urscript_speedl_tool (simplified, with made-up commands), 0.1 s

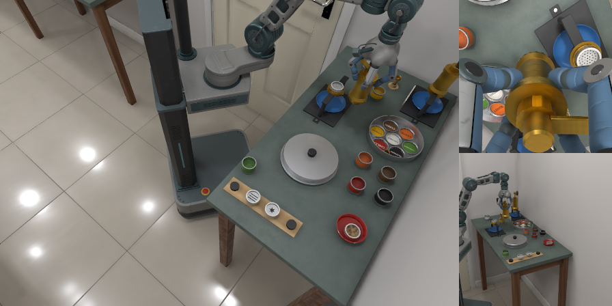R 469 720 758, 0 100 0, 44 0 90, 45, tips 0 -32 155, 32 0 156, 0 32 156, -32 0 156. Base. Camera 959, 1 84 54, 100 -2 0

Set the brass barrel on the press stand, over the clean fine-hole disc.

speedl(in_tool([0.103, 0.110, -0.025, 0.07, -0.03, -0.70]), a=5)
rq_move(206)
set_thumb([0.000, 0.000, 0.000])
set_index([0.000, 0.000, 0.000])
set_middle([0.000, 0.000, 0.000])
set_ring([0.000, 0.000, 0.000])
set_base([0.000, 0.000, 0.00])
